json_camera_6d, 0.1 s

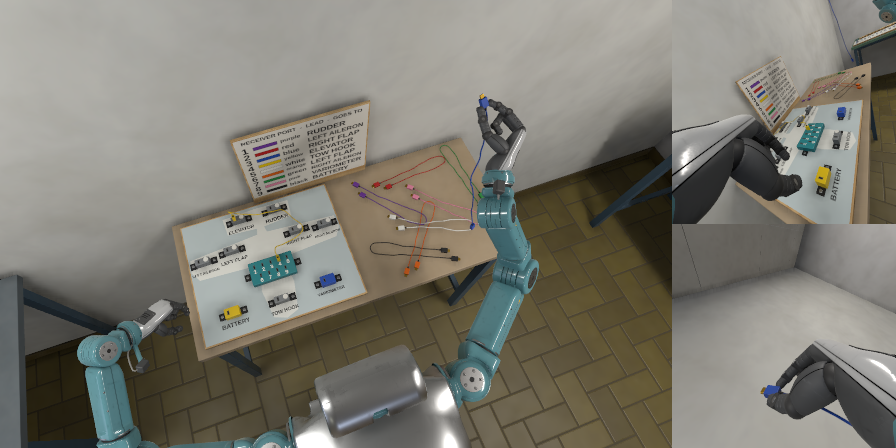R 320 -243 895, -55 -83 4, 83 -55 6, 5, tips 17 32 124, 16 59 125, 7 44 64. L -407 255 1121, 32 35 88, -35 91 -24, 15, tips 15 -26 124, 15 -68 125, 7 -44 74. Base. Camera 1356, -2 -43 -90
{"right": {"position": [0.320, -0.243, 0.895], "rotation": [0.025, -0.064, -0.998, 0.834, -0.549, 0.056], "gripper": 0.005, "thumb": [0.017, 0.032, 0.124], "index": [0.016, 0.059, 0.125], "middle": [0.007, 0.044, 0.064]}, "left": {"position": [-0.407, 0.255, 1.121], "rotation": [0.882, 0.229, -0.412, -0.346, 0.908, -0.235], "gripper": 0.015, "thumb": [0.015, -0.026, 0.124], "index": [0.015, -0.068, 0.125], "middle": [0.007, -0.044, 0.074]}, "base": [0.000, 0.000, 0.000]}

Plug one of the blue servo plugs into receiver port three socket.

{"right": {"position": [0.295, -0.244, 0.907], "rotation": [-0.027, -0.112, -0.993, 0.797, -0.603, 0.047], "gripper": 0.000, "thumb": [0.017, 0.038, 0.123], "index": [0.017, 0.053, 0.124], "middle": [0.007, 0.044, 0.064]}, "left": {"position": [-0.407, 0.255, 1.121], "rotation": [0.882, 0.229, -0.412, -0.346, 0.908, -0.235], "gripper": 0.015, "thumb": [0.015, -0.026, 0.124], "index": [0.015, -0.067, 0.125], "middle": [0.007, -0.044, 0.074]}, "base": [0.000, 0.000, 0.000]}
